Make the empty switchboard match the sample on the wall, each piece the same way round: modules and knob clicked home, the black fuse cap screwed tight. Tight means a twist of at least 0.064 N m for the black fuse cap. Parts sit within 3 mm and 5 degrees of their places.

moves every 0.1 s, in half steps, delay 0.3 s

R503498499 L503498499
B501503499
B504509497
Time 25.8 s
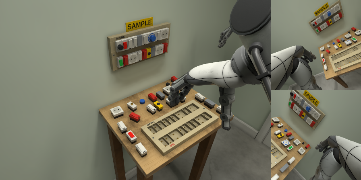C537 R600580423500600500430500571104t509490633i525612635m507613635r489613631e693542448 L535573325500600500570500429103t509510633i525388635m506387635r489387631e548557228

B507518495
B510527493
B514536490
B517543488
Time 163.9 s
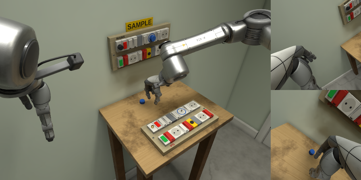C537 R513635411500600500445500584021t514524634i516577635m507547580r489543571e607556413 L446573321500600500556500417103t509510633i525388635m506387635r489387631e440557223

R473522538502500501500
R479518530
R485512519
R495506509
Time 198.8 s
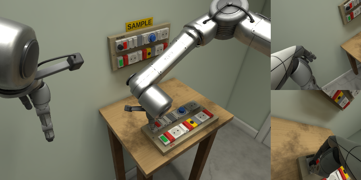C537 R513637373500600500530501595006t516534634i518563635m507548570r489545561e567540389 L446573321500600500556500417103t509510633i525388635m506387635r489387631e440558224

R503500499501596498500t501517495e485538494
R503500499500560500500t501517495e489512492
R503500499500522500500t501517495
Rt501517495
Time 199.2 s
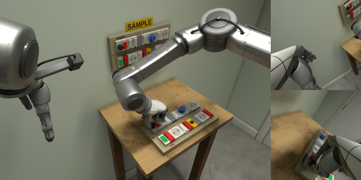C537 R513637373500600500588500548006t516534634i517564635m507549567r489546560e561549387 L446573321500600500556500417103t509510633i525388635m506387635r489387631e440557224

Rt501517495
Rt501517495
Rt501517495
Rt501509498i501492498
R502498501t500501500i500499500
R502496501499484502500t500499500i500501500
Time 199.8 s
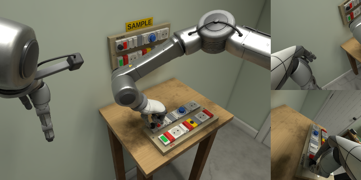C537 R513637373500600500595500532006t516534634i517564635m507549567r489546560e560550386 L446573321500600500556500417103t509510633i525388635m506387635r489387631e440558224

R502498501499452502500
R503498499500424500500t500499499i500500499
R503496499502408501500i500501500
R502494501502400501500t499496500i499505500m500500501r500500501
R502494501500398500500t499495500i499508499m500500502r500498505
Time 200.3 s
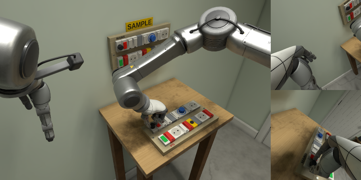C537 R513637373500600499584500554009t515532635i517566636m507549567r489546560e561548386 L446573321500600500556500417103t509510633i525388635m506387635r489387631e440558224

R502496501500398500500t500497500i500505499m500498508r500497507
R502498501502398501500i500502500m500499505r500497507e539458516
R503498499502400501500t500501500m499499507r500499506
R501496498499400502500m499500506
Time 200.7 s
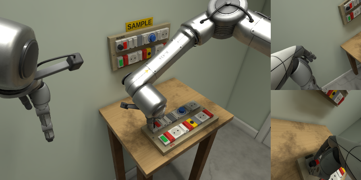C537 R513636373500600499524500597016t515528634i516572635m507549569r489545563e565538386 L446573321500600500556500417103t509510633i525388635m506387635r489387631e440558224

R501498498499398502500
R503498499499398502500r500500501e572482539
R503498499497398501500m500500501
R503498499497398501500m500500501e559480521
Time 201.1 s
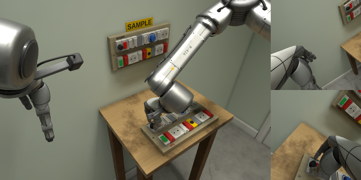C537 R512636373501600501441500581015t515528634i516573635m507547579r489543570e579529394 L446573321500600500556500417103t509510633i525388635m506387635r489387631e440558224

R502498501498422504500
R502496501498464504500
R502496501
hold
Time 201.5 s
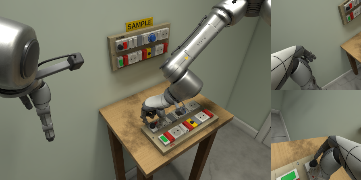C537 R512636373501600501404500528015t515529634i516573635m507547580r489543571e589526398 L447573321500600500556500417103t509510633i525388635m506387635r489387631e440558224

hold
R503502499t501503500i500497500
R503504499t501505500i500495500
Ri500495500
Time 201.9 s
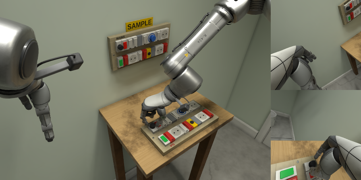C537 R512636373500600500402500519015t515529634i516573635m507547580r489543571e591524398 L446573321500600500556500417103t509510633i525388635m506387635r489387631e440558224

Rt501504500i500495500
Rt500499500i500495500
Ri501495500
Ri501494500
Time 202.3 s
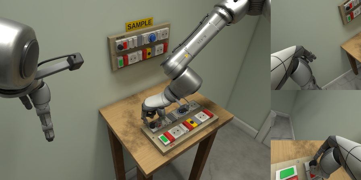C537 R512637373500600500402500520009t516532634i517568636m507547580r489543571e591525398 L446573321500600500556500417103t509510633i525388635m506387635r489387631e440558224

R503500499500506500500t500505499i500496499
R503500499500534500500t501512497i501491496m500500497r500501498
R504500500500564500500t501517495i502486494r500500497e475526500
R504500500500588500500t501516495i502485494m500500496r500500497
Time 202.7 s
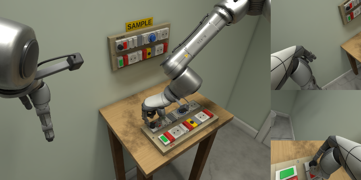C537 R512636373500600500402500520008t515531634i517564636m507547580r489543571e591525398 L446573321500600500556500417103t509510633i525388635m506387635r489387631e440558224

R503498499500602500500t501515496m500500497r500500497e428522470
R503498499501606498500t501515496m500500497r500500497
R503500499503606499500t501515496m500500497r500500497
R504500497503608499500t501516495m500500497r500501497
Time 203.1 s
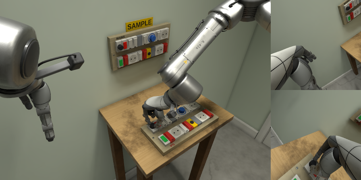C537 R513637374500600499432501574006t516533634i517563635m507547576r489544567e582530396 L447573321500600500556500417103t509510633i525388635m506387635r489387631e440558224

R504498497501608498500t501516495m500500497r500501497
R504500497501608498500t501516495m500500497r500501497
R504500497501608498500t501516495m500500497
R502500496501606498500t501517495i502487495m500500497r500501498
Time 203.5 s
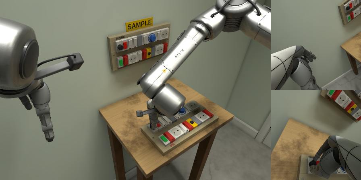C537 R513637373499600499496501600006t516533634i517563635m507548573r489544564e571534391 L446573321500600500556500417103t509510633i525388635m506387635r489387631e440557224

R501500498500606500500t501517495m500501497e473552490
R504500497500608500500t501516495r500502499
R504500497500602500500t501516495
R503500495498562499500t500516495
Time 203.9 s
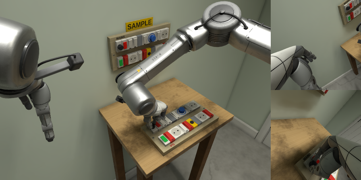C537 R513637373500600500569500572006t516533634i517562635m507548569r489545561e562544387 L446573321500600500556500417103t509510633i525388635m506387635r489387631e440557224

R504500493498522499500t500515496i502488496
Rt500514496
Rt500515496
Rt500511497i501491497
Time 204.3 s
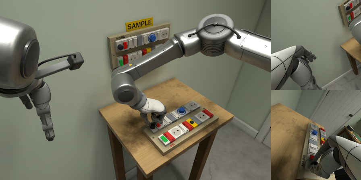C537 R513637374500600500597500523004t516534634i517561634m507549568r489547560e561553388 L446573321500600500556500417103t509510633i525388635m506387635r489387631e440557224

R503500495t500504499i500497499
R503498495499494502500t500499500i499500500
R503498495499466502500i500501500
R502498496500434500500t500499500
R502496496500412500500i500501500
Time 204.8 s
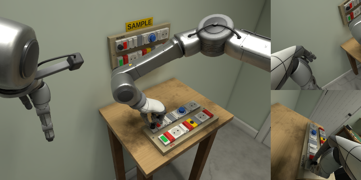C537 R513637374500600500597500523006t516534634i518562635m507549568r489547560e561553388 L446573321500600500556500417103t509510633i525388635m506387635r489387631e440557224

R502496496500398500500t500498500i500503500
R503496499500394500500t499495500i499507500m500499503r500499503e516446500
R502496501500392500500t499495500i498509500m500499505r500497507
R502496501500392500500t500498500i499506500m500499508r500497507
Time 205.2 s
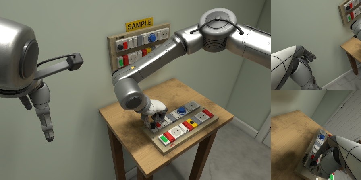C537 R513636373500600500580500561008t515532634i518564635m507549568r489547560e561548387 L446573321500600500556500417103t509510633i525388635m506387635r489387631e440557223

R500496500500394500500t500501500m500499506r500498506
R501496498499394502500m500501504r500499504
R501496498499394502500m500500502r500500503
R503498499501394503500m500500502e573476537
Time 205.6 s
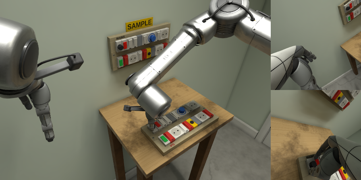C537 R513636373500600500511500599017t515527634i516573635m507547573r489544566e567537389 L446573321500600500556500417103t509510633i525388635m506387635r489387631e440557224

R503498499499392502500m500500502
R504498497499392502500m500500502
R503498499499400502500m500500502e551476514
R502496501499438502500
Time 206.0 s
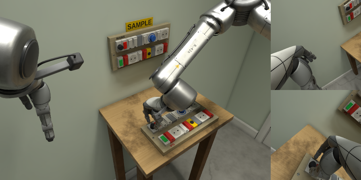C537 R512636373501600500436500577016t515528634i517573635m507547577r489544571e581530396 L447573321500600500556500417103t509510633i525388635m506387635r489387631e440557224

R500494500
hold
hold
R504500497t500502500i499501500
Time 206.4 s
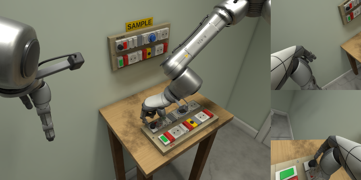C537 R512636373501600501402500520015t515528634i517573635m507547579r489544571e591526399 L447573321500600500556500417103t509510633i525388635m506387635r489387631e440558224

R504502497t501505500i500497500
R504502497
Rt501504500
Rt500499500i500497501
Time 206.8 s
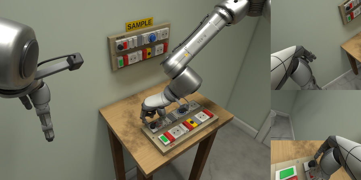C537 R512636373500600500402500520015t515529634i517573635m507547580r489544571e592526399 L446573321500600500556500417103t509510633i525388635m506387635r489387631e440558224

hold
Ri500496500
Ri500493500
hold
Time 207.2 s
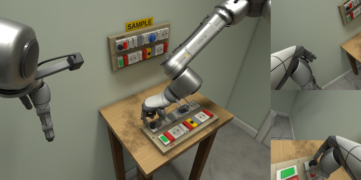C537 R513637373500600500402500520011t515532634i517570635m507547580r489544571e592526399 L447573321500600500556500417103t509510633i525388635m506387635r489387631e440558224

R503498499500504500500i501494500
R503500499500532500500t501504499i501495498
R504500500500566500500t501510497i502490496m500500498r500500498
R504500500500588500500t501516496i502485494m500500496r500500497e449526486
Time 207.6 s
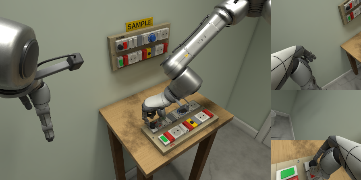C537 R512637373500600500402500520009t515530634i517565636m507547580r489544571e592526399 L446573321500600500556500417103t509510633i525388635m506387635r489387631e440558224

R504498497500602500500t501516496i502484494r500500497
R502498496502606501500t501516496m500500497r500500497
R504500497503600499500t501516495m500500497r500500497
R504500497503562499500t501516495i502486495m500500497r500500497
